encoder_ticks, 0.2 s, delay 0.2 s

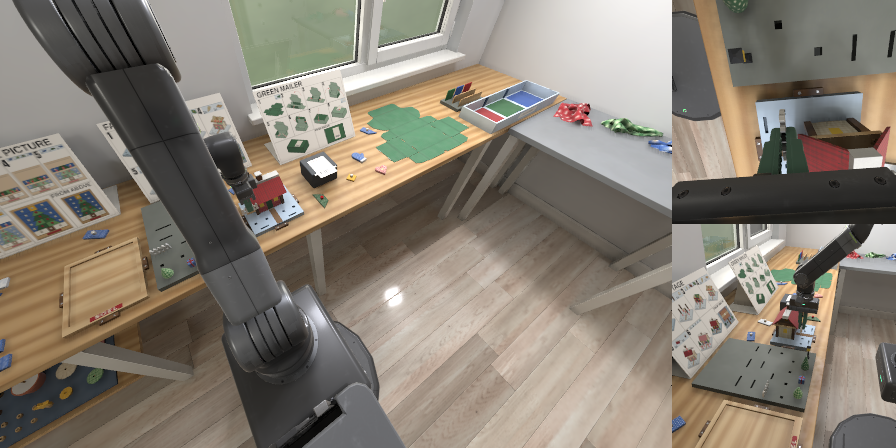R joints 3 37 99 1 44 -93, 491 -84 107, 0 1 -100, 100 0 0, 5. Torso joints 433. Base. Camera -106 -41 706, 51 -33 -80, -54 -84 0
2078,2471,3173,2054,2548,988,5,433,0,0,2048

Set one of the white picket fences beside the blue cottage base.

2225,2504,3169,2047,2520,847,0,433,0,0,2048
